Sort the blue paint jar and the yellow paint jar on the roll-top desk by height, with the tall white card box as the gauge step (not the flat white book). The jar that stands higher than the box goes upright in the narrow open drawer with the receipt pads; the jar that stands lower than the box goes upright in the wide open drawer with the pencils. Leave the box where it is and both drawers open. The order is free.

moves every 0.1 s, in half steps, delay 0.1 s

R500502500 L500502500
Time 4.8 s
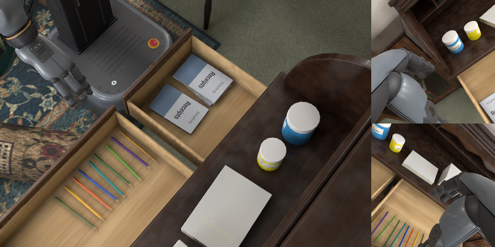C566 R428747390500600500576500436096t517487622i529606624m506607625r482607621e348762430 L516744465500600500424500565096t517513622i529394623m506393625r482393621e530735554

hold
Re510506490
Re521516481
Re520516482
R499504502e522514482
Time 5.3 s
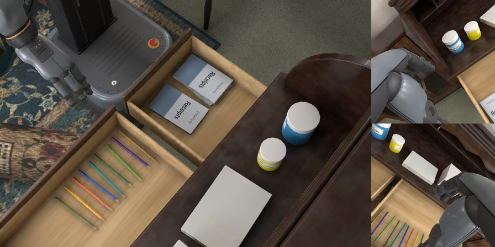C566 R429747390500600500576500436096t517487622i529606624m506607625r482607621e351766427 L516744465500600500424500564096t517513622i529394623m506393625r482393621e530735554

R499504502e527514480
Re531518479
Re533518478
R504504498500502500500t500503501i500497501m500497500r500497500e527514483
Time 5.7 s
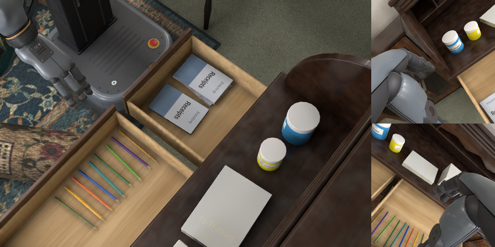C566 R429747390500600500576500435096t517487622i529606624m506607625r482607621e356771424 L516744465500600500424500565096t517513622i529394623m506393625r482393621e530735554

R524512496501506496500t500504501i500496501m500495500r500495500e504488498
R548520493504512493500t500504501i500496501m500495500r500495500e483462512
R567528488503520490500t500504501i500497500m500496500r500497500e487458510 L500502503
R581532484504524485500t500506501i500497500m500499500r500498500e499456504
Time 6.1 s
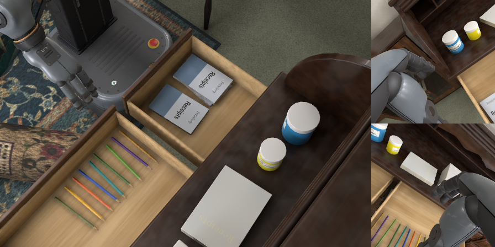C566 R436750389503600501572498430093t517492623i529601625m506602625r483601621e357769423 L516744465500600500424500564096t517513622i529394623m506393625r482393621e530735554

R591536481506526484500t500501500i500499500m500499500e507454501
R596538481504526483500e519454495
R593536481504526483500e528456492
R588536482505526481500
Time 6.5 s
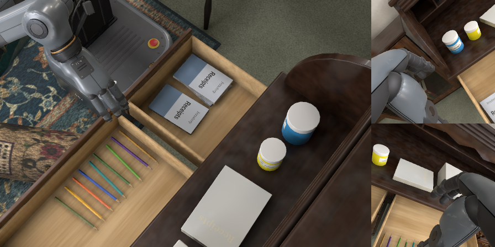C566 R456758385514599503557495418090t517494623i528600625m506601625r483600621e360760422 L516744465500600500424500564096t517513622i529394623m506393625r482393621e530735554

R589536480505528481500
R595540479504528483500e587548457
R602542480504528483500
R605542483505528481500
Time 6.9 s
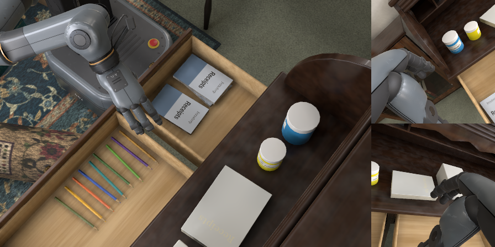C566 R474764381526597503541492409090t517493623i528600625m506601625r483600621e372765416 L515744465500600500424500565096t517513622i529394623m506393625r482393621e530735554

R601540485504528483500
R599540483504528483500
R601540482507528482500
R601542482507528482500
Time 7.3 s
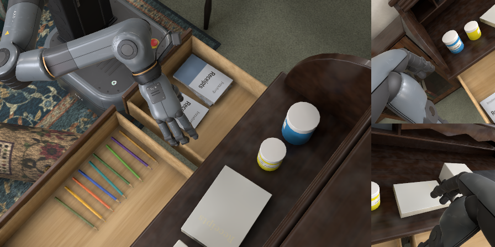C566 R499773377540592500517493402090t517493623i528600625m506601625r483600621e397776412 L516744465500600500424500564096t517513622i529394623m506393625r482393621e530735554

R601542482504528483500
R598540482504528483500
R588538484503526484500
R578534487503524487500e576498524
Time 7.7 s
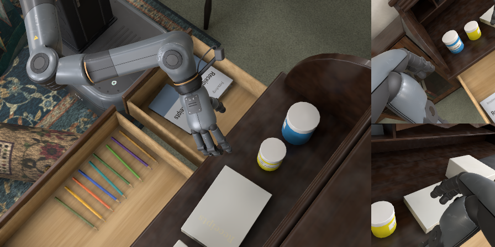C566 R519780374549587496499496400090t517493623i528600625m506601625r483600621e413779414 L516744465500600500424500564096t517513622i529394623m506393625r482393621e530735554

R564526488503518487500
R552520491502514488500
R529514493502510494500
R510508498
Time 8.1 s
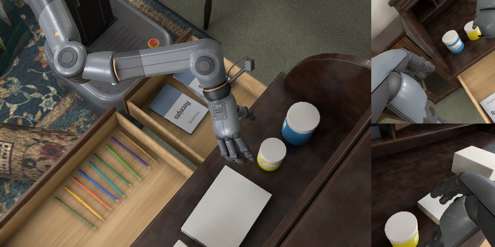C566 R535786371556582491484500401090t517493623i528600625m506601625r483600621e428780420 L516744465500600500424500565096t517513622i529394623m506393625r482393621e530735554

R500502500
R497502500498500499500
hold
R500502500
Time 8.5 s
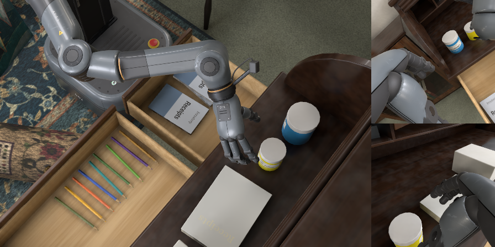C566 R535786371556582490483500402090t517493623i528600625m506601625r483600621e428780420 L516744465500600500424500565096t517513622i529394623m506393625r482393621e530735554

hold
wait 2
R500504500
hold
hold
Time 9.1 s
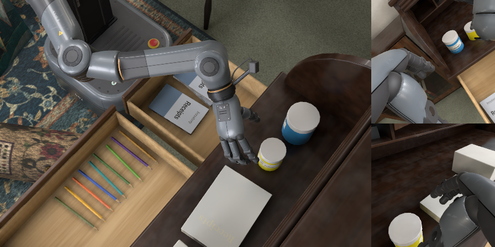C566 R535787371556582490483500402090t517493623i528600625m506601625r483600621e428780420 L516744465500600500424500565096t517513622i529394623m506393625r482393621e530735554

hold
R513518500
R525538498
R537554496
R541560495
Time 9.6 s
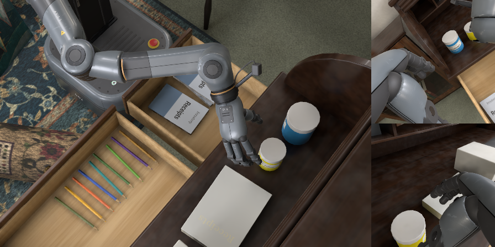C566 R538790371556582490483500401090t517493623i528600625m506601625r483600621e431781421 L516744465500600500424500565096t517513622i529394623m506393625r482393621e530735554

R538558495
R535552495
R529542496
R521534497
